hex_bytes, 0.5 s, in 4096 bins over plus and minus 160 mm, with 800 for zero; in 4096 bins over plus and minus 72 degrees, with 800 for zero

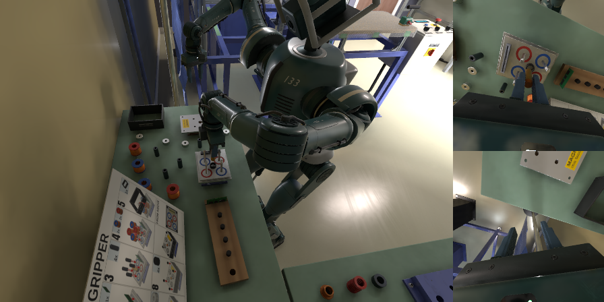R -121 572 995, 0 100 0, -75 0 -66, 50. L -19 596 550, 0 100 1, 29 1 -96, 15. Base. Camera 728, 3 73 68, 100 -4 0

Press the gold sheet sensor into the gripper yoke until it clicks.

8008008008008008008C87F183D85A800800800FFF800800800
